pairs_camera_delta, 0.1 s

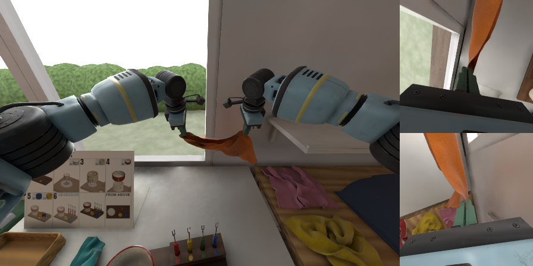R 188 -7 548, 8 65 75, -1 -75 66, 2. L -67 -4 545, 10 66 75, 2 75 -66, 2. Base. Head 0 29. Camera 575, 0 -88 -48

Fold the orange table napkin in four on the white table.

R: position x=+0 y=+0 z=+0 grip=-2 | L: position x=+0 y=+0 z=+0 grip=-2 | base forward=+0 left=+0 turn_left=+0.0 | head pan=+0.1 tilt=+0.0
